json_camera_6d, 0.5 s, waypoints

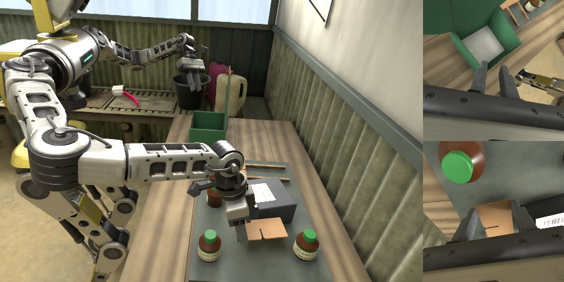R 70 210 642, 21 83 51, -10 -50 86, 59. L -66 -220 1105, 22 97 -10, -75 10 -65, 22. Base. Camera 581, 5 -85 -52
{"right": {"position": [0.070, 0.210, 0.642], "rotation": [-0.973, 0.230, 0.017, -0.104, -0.500, 0.860], "gripper": 0.059}, "left": {"position": [-0.066, -0.220, 1.105], "rotation": [0.619, -0.222, -0.753, -0.753, 0.102, -0.650], "gripper": 0.022}, "base": [0.000, 0.000, 0.000]}

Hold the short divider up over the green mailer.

{"right": {"position": [0.084, 0.147, 0.644], "rotation": [-0.693, 0.685, -0.224, -0.515, -0.254, 0.819], "gripper": 0.056}, "left": {"position": [-0.075, -0.221, 1.055], "rotation": [0.663, -0.181, -0.726, -0.743, -0.048, -0.667], "gripper": 0.022}, "base": [0.000, 0.000, 0.000]}
